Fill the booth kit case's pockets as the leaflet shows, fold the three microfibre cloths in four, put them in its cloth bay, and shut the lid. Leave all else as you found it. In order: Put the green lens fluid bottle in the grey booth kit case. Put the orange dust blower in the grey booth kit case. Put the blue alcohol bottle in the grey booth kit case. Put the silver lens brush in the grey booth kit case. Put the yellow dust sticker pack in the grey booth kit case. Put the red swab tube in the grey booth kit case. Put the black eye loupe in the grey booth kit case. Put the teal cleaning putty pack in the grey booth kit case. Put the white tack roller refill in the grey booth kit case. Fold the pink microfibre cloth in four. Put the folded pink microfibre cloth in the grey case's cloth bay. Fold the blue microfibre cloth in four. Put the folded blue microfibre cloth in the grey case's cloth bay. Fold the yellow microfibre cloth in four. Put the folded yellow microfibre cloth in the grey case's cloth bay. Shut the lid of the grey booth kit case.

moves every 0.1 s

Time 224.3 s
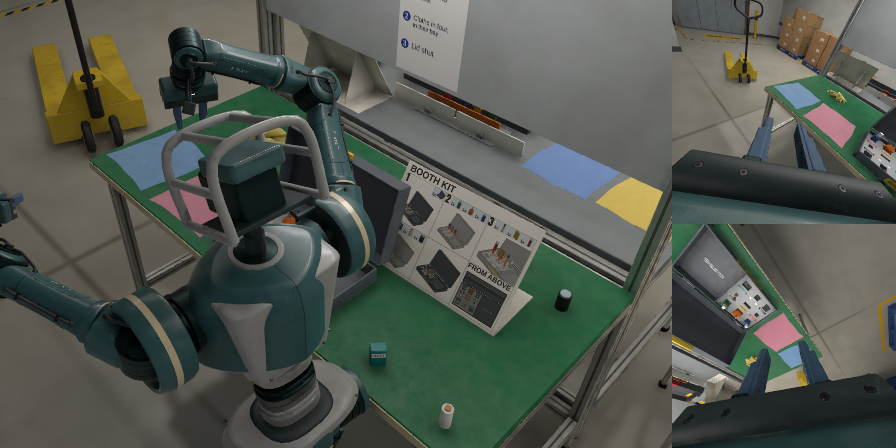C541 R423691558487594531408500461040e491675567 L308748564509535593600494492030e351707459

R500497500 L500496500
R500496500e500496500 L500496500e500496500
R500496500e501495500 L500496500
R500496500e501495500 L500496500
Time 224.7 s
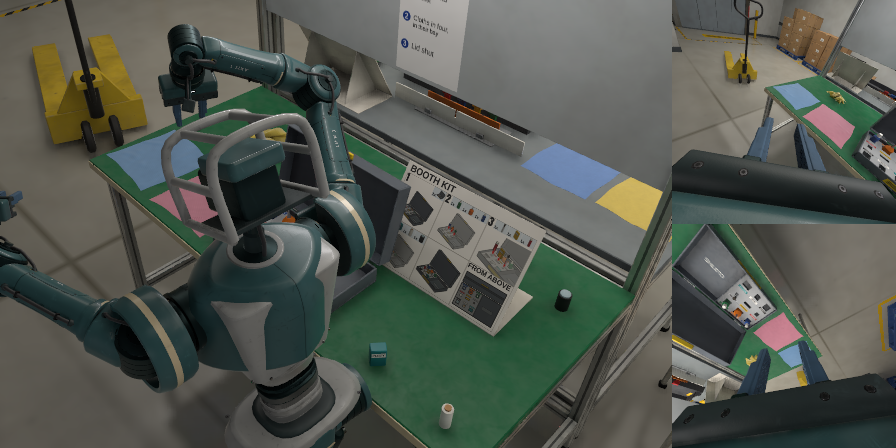C541 R423689558487594531408500461040e491674567 L308746564509535593600494492030e351706459

R500496500e500496500 L500496500
R500494500e500495500 L500495500
R500495500e500495500 L500495500
R500495500e500495500 L500495500
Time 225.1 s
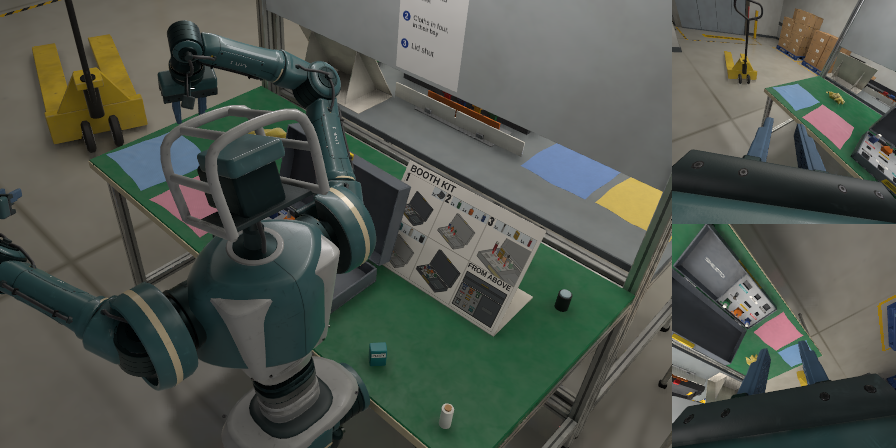C541 R423687558487594531408500461040e491672567 L308744564509535593600494492030e351704459

R500496500e500495500 L500495500
R500496500e500496500 L500496500
R500496500e500497500 L500497500
Re500497500 L500497500
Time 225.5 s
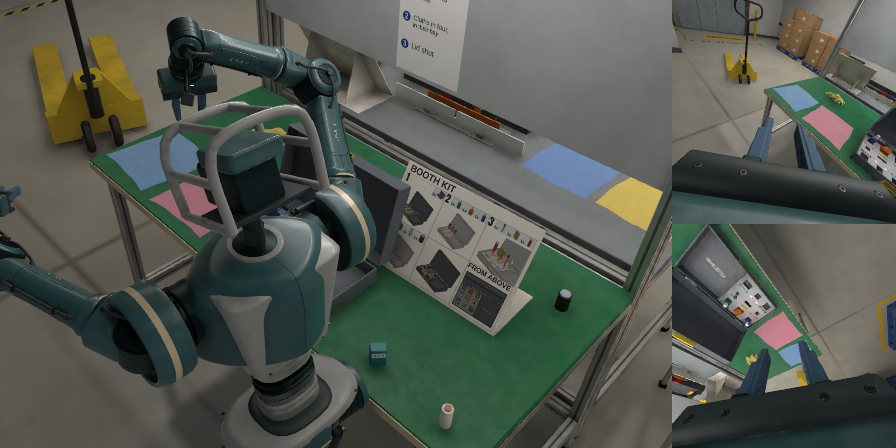C541 R423686558487594531408500461040e491670567 L308743564509535593600494492030e351702459

R500498500
hold
hold
L500499500
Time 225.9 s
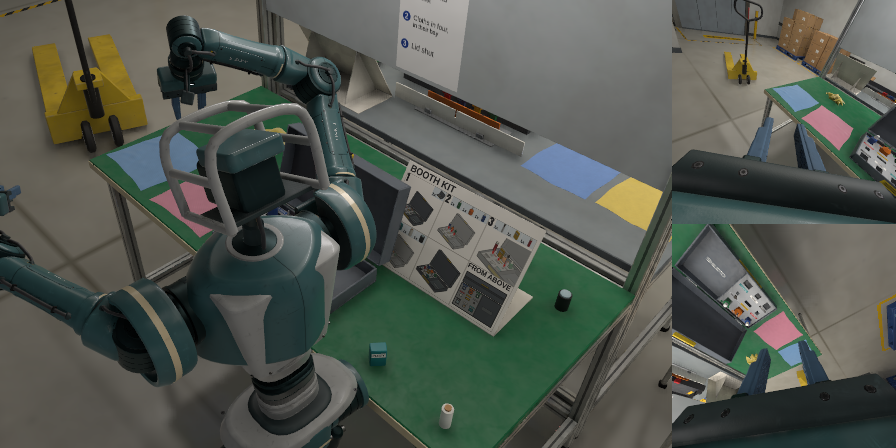C541 R423685558487594531408500461040e491670567 L308742564509535593600494492030e351702459

hold
hold
hold
R502503502500501500500 L503501500
R506507506e511499502 L508503500499501500500
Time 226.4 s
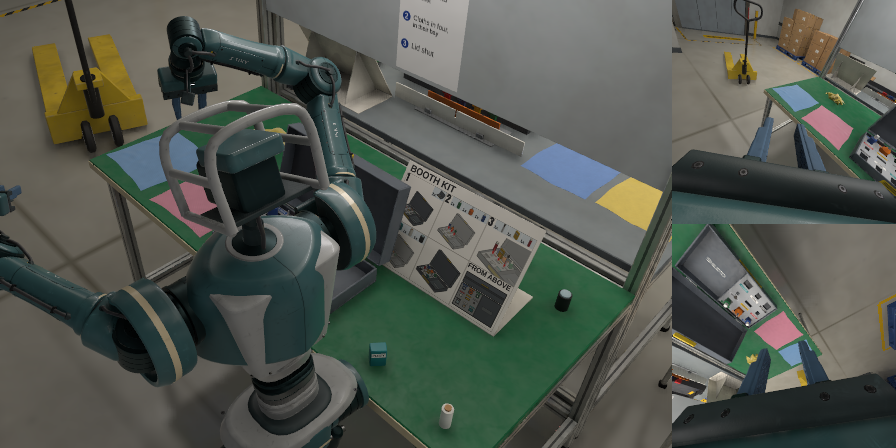C541 R423686559487594531407500462040e491670567 L308742564510535593599494492030e351701458

R512514512500503500500e522498503 L515506501
R518519517501505500500e530498502 L521508501498501501500
R523525520501506500500e534503505 L528511501497502501500
R526528523501506500500e533512509 L531512501497502501500
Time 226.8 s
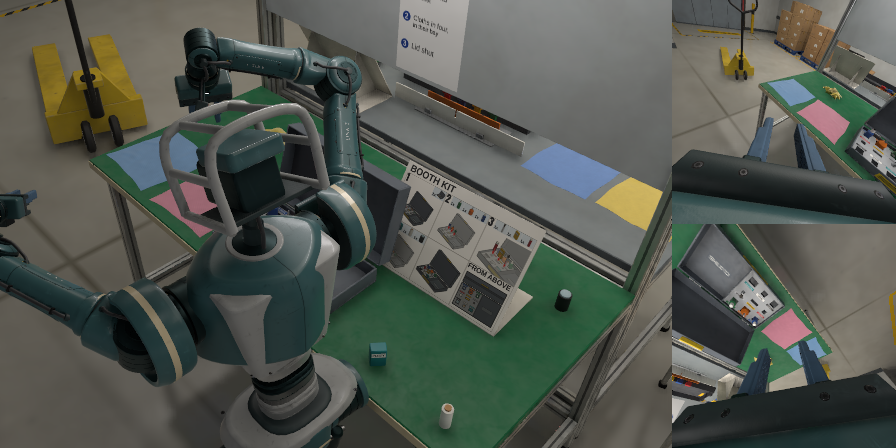C541 R431695566489594533405500468040e502670568 L318746564511538592599494490030e350698455

R527530525500507500500e531518512 L533513501497502500500
R526531526500507500500e529521511 L533514501497502500500
R526531525501507500500 L532513501497503501500
R527531524501507500500 L533513500497503501500
